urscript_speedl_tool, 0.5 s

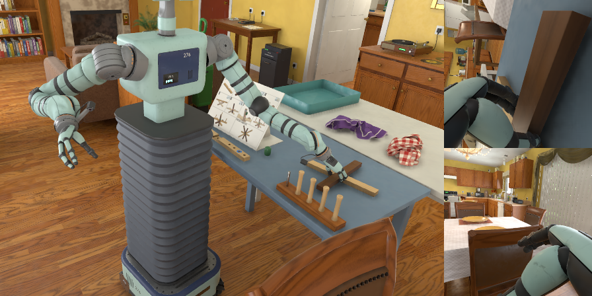R -345 494 839, 66 66 -36, -23 -28 -93, 81, tips 13 -10 103, 18 89 104, 3 90 105. L 521 780 1266, 38 86 35, -69 1 72, 30, tips 13 -16 105, 20 -58 105, 5 -58 105. Base. Camera 1606, 2 47 88, 100 -5 0

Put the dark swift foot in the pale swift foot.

speedl(in_tool([0.000, 0.000, 0.000, 0.00, 0.00, 0.00]), a=5) # right
rq_move(0) # right
set_thumb([0.000, 0.000, 0.000]) # right
set_index([0.000, 0.000, 0.000]) # right
set_middle([0.000, 0.000, 0.000]) # right
speedl(in_tool([0.008, 0.001, 0.014, 0.00, 0.00, 0.00]), a=5) # left
rq_move(207) # left
set_thumb([-0.005, 0.009, 0.007]) # left
set_index([0.000, -0.004, 0.002]) # left
set_middle([0.001, -0.003, 0.003]) # left
set_base([0.000, 0.000, 0.000])
